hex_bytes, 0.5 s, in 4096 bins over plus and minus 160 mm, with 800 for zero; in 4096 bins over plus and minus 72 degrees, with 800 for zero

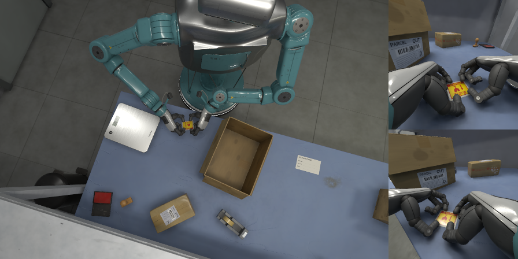R -54 1126 269, 72 69 5, 7 0 -100, 14, tips 17 26 106, 18 67 107, 6 43 74. L -32 1130 269, -71 70 -5, -6 1 100, 22, tips 17 -21 106, 17 -72 107, 6 -44 70. Camera 1128, -1 98 21, 100 1 0

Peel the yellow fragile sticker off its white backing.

8098167F58007FE7ECBB97F379D80D7F386D806800800800800800800800800800CCA800800800800800800800800800
